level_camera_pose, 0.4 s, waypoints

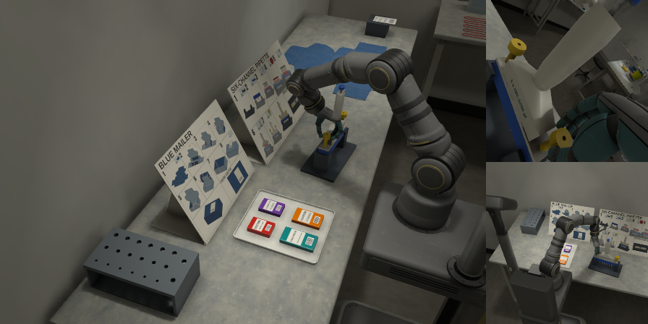R 281 839 1177, 0 100 0, 100 0 -10, 23, tips 12 21 104, 21 56 105, 5 58 105. Base. Camera 991, 1 63 78, 100 -2 0
R570710544500600500600500490023t500500500i500500500m500500500 B500500500

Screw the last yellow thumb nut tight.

R570709544500600500557500582030t500497500i500504500m500502500
